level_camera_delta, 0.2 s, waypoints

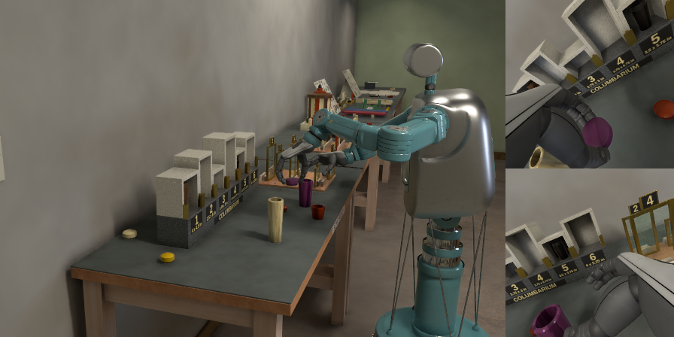R 243 506 1961, -60 44 -67, -75 -1 67, 71, tips 15 4 124, 21 90 126, 4 90 125. L 135 467 1700, 0 100 0, 100 0 2, 42, tips 15 -18 124, 22 -76 125, 4 -74 125. Base. Camera 612, 0 25 97, 100 -1 0

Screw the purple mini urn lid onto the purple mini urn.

R493517471494503504501t500500500i500500500m500500500 L489501465500500500485t501484497i499511498m500505499 B500500500
